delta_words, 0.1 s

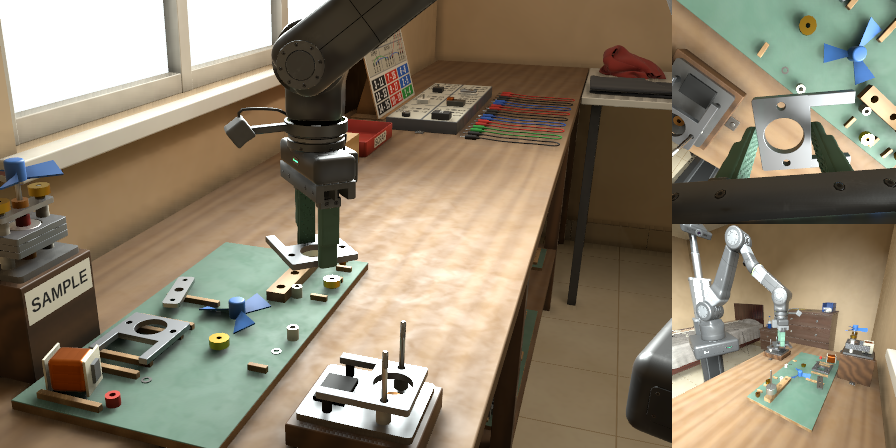R -22 323 792, 0 100 0, -41 0 91, 53. Base. Camera 466, 0 35 94, 100 0 0

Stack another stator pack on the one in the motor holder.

R right 25 up 4 near 48 ccw 14 close 10 B500500500
